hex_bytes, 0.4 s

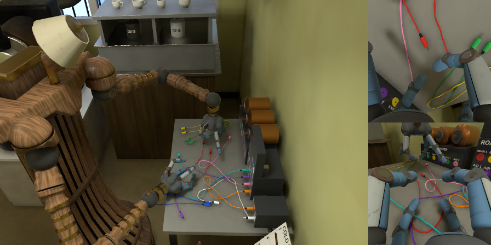R -34 1242 1099, 68 5 73, 49 71 -51, 75, tips 0 -48 179, 47 0 178, 0 47 179, -47 0 179. L 113 1247 1343, -1 100 0, -98 -1 -22, 24, tips 0 22 163, 145 0 158, 0 -22 163, -144 0 159. Base. Camera 1328, -3 64 77, 100 5 0

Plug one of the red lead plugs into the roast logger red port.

8008008008008008009CD8008008008008008008008008008008008007F780086780C80B7E7E1B800800800800800800800800800800800800800800800
